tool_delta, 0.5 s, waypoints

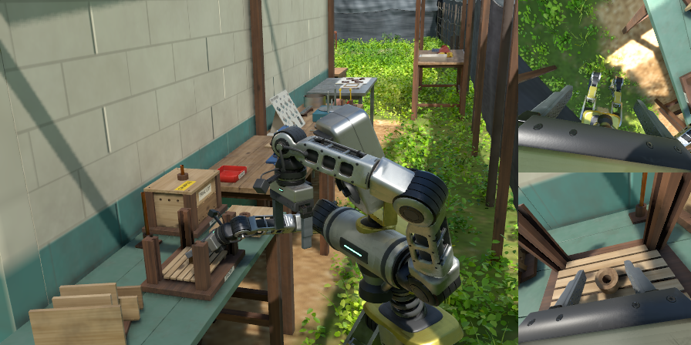R -267 813 1694, -82 50 26, 31 1 95, 70. L 51 487 1080, 0 100 0, -45 0 89, 110. Base. Camera 906, -1 30 95, 100 5 0

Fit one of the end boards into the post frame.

R581499452 L500500495 B500500500
